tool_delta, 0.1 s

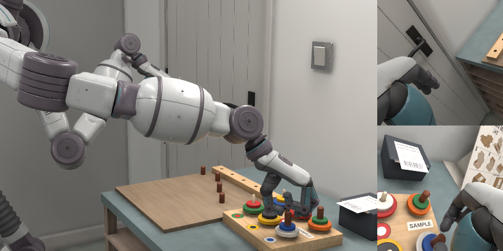R 238 489 1165, 0 100 -1, 96 0 -27, 10, tips 24 36 133, 26 79 135, 9 55 88. L -109 365 1925, 0 100 0, -100 0 -2, 119, tips 21 13 152, 30 -130 154, 6 -130 154. Base. Camera 571, 0 22 97, 100 0 0

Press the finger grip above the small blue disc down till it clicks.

R499499485500500500494t500504500i501495500m500500505 L500500500
